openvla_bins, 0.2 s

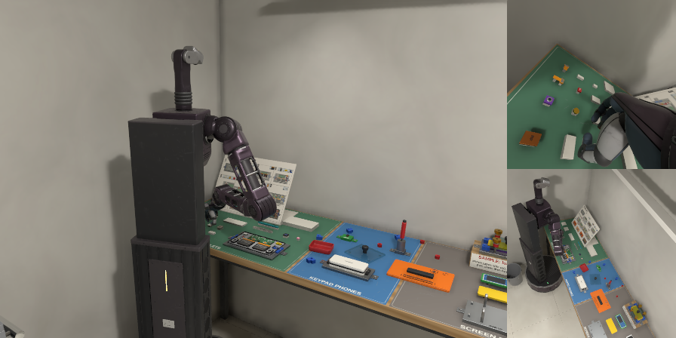R -193 245 1818, -1 96 29, -56 -25 79, 12, tips 14 22 90, 14 57 92, 6 37 62, -9 34 55, -18 33 50. Base. Camera 754, 1 -96 -27

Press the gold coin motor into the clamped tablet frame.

111 131 136 129 90 117 35 128 128 128 128 128 128 128 128 128 128 128 128 128 128 128 128 128 128
